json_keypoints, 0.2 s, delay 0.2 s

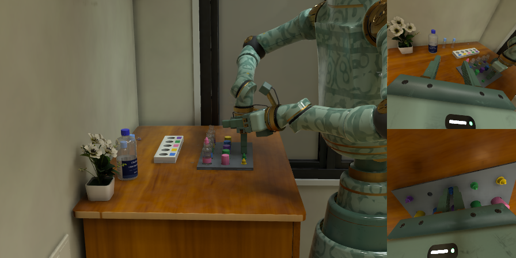R 356 -210 27, -1 0 -100, 19 98 0, 11. L 442 77 197, 70 -68 -21, -70 -71 -1, 52. Base. Camera 666 1384 520, -8 -96 -25, -100 9 -2
{"right": {"points": [357.4, -209.9, 146.7, 353.0, -224.7, 26.7, 359.0, -194.4, 26.7]}, "left": {"points": [358.5, 159.6, 222.2, 417.3, 51.8, 197.2, 467.5, 103.0, 197.6]}, "base": [0.0, 0.0, 0.000]}

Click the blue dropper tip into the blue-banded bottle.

{"right": {"points": [357.1, -209.8, 149.6, 352.9, -223.2, 29.6, 358.3, -195.7, 29.6]}, "left": {"points": [358.7, 159.4, 222.2, 417.4, 51.7, 197.2, 467.7, 102.9, 197.6]}, "base": [0.0, -0.1, 0.000]}
